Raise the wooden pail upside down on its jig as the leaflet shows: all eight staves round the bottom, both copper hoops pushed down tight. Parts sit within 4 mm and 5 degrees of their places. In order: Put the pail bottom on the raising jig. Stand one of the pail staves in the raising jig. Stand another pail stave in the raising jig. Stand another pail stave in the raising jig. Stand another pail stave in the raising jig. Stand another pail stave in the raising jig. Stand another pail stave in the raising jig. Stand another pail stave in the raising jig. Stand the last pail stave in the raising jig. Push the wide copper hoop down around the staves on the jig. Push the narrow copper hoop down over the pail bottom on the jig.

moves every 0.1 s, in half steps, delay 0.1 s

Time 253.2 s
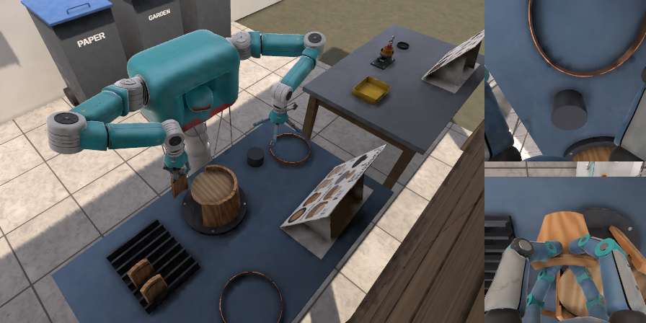C549 R446718424495600504600505501014t500486621i515500621m500514621r486500621e387641392 L541734493500600500598500478126t500605599i604500600m500396600r396500600e579662553

R560512547499500496500m501475482r527499481
R547510535m501475482r527499481e572502500
R531506525499500498500m501475482r527499481e546498500
R513500512i471499479m502475482r527499481
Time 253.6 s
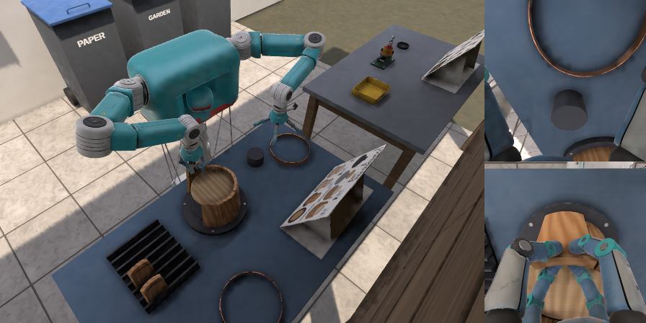C549 R456721432496600503600504501014t500486621i515500621m500514621r486500621e403642391 L541734493500600500598500478126t500605599i604500600m500396600r396500600e579662553

R503498505i470499478m502475482r527499481
Ri470499478m502475482r527499481
Ri470499478m502475482r527499481
R500498500i470499478m502474482r527499481
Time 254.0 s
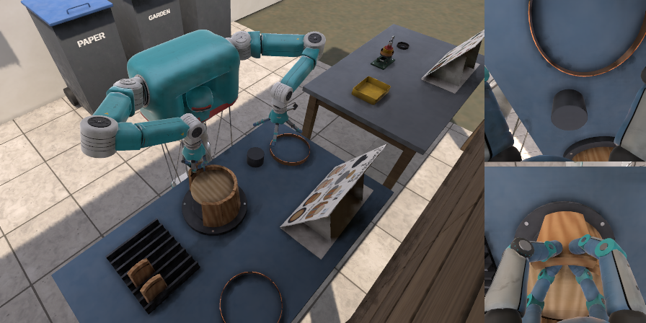C549 R457721432497600503600503501014t500486621i515500621m500514621r486500621e404642391 L541734493500600500598500478126t500605599i604500600m500396600r396500600e579662553

R501508496497502495500i470499478m502474482r527499481
R502518494496506493500i470499478m502474482r527499481
R502518494i470499478m502475482r527499481
R503510495499502498500i470499478m502474482r527499481
